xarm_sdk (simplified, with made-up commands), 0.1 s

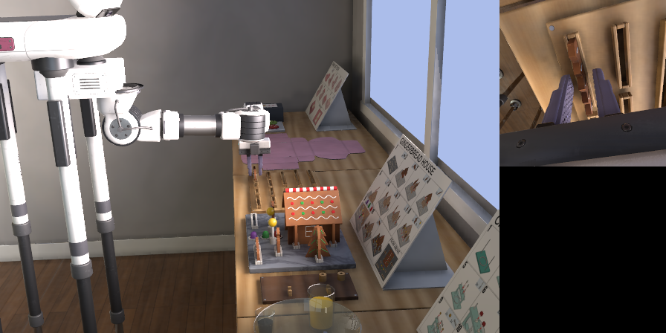R 612 413 837, 0 0 -100, 100 2 0, 25. Base. Camera 589 -1731 1529, 0 95 -30, 100 -1 -4
arm.set_servo_cartesian([611.7, 413.2, 836.9, -179.8, -0.2, 91.1])
arm.set_gripper_position(194)
base.move(0.0, 0.0, 0.0)

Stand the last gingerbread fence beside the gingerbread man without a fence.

arm.set_servo_cartesian([611.7, 413.2, 835.9, -179.8, -0.2, 91.1])
arm.set_gripper_position(132)
base.move(0.0, 0.1, 0.0)
